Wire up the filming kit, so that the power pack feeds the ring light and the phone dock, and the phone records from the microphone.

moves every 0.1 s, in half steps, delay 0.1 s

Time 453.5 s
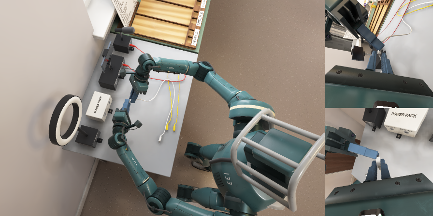C570 R475752345468579448461539584012e561740382 L471752346513534593515592465020e507746234

hold
hold
L497494481
R500502503 L496486461499500498510
R500512513504506502500 L497484437496496495500
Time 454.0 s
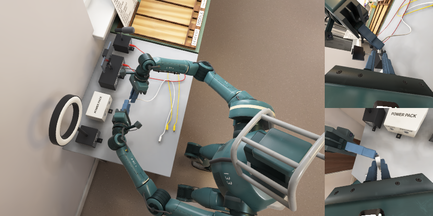C570 R475752345468579448461539584012e561740382 L470751342513534593516592464020e506746231

R499524527508514501500 L505486425492494491500
R500540547514522501500 L517500433486488483500
R499552558517526502500 L530514454482484479500e497508443
R500558568520530502500 L537524469478480477500e498506457
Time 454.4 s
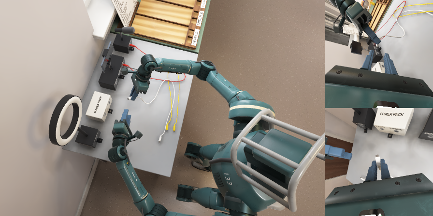C570 R475760354461583461474531591012e566742385 L473751329509541591528586458030e505748216

R498556567520530502500 L538526474477480475500
R500558568520530502500 L538526474478480474500
R500558568518530500500 L539526475478480474500
R496556564518530500500 L539528475478480474500
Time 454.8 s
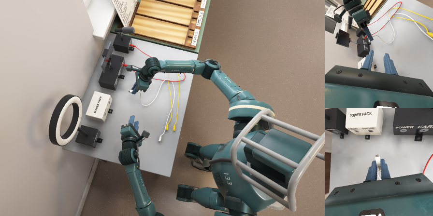C570 R474772368454587482494518598012e572744387 L481756324505554584549572451030e504748209

R488554560520532502500 L538526474478480474500
R474548547520530502500 L538526474478480474500
R464542538517528502500 L539526475478480474500
R462534526514522501500 L539526475478480474500
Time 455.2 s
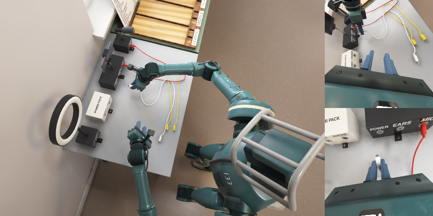C570 R469783379452587504516505599012e570746385 L489762318504566575568553450030e504747206

R466524518511516501500 L539526475477480475500
R478512508507510502500 L541526474477482475500
L542526473479482475500
L542524473479480475500
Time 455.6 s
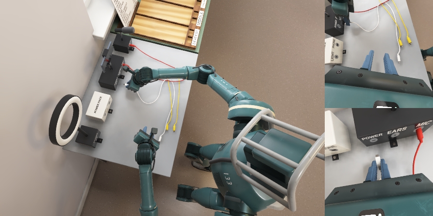C570 R464786381451587512525500597012e566747382 L498767312507576564583532454030e504747205

L541524474477480475500
L541524474477480475500
L541524474479480475500
L536522478482484479500
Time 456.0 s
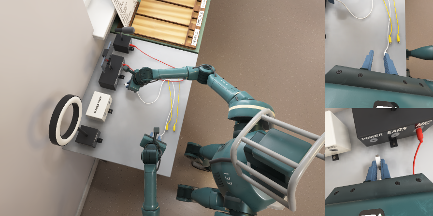C570 R465786381451587512524500597012e566747382 L506772307512584553593510464030e504747205

L527516483486488483500
L516508492492494491500
hold
hold
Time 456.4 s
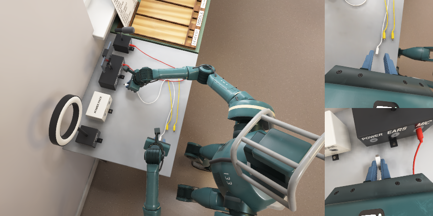C570 R465786381451587512524500597012e566747382 L510774304516586548595500469030e504748205

hold
L500500500
R498500501
R488500502
R477500504
R471502506
R470502507
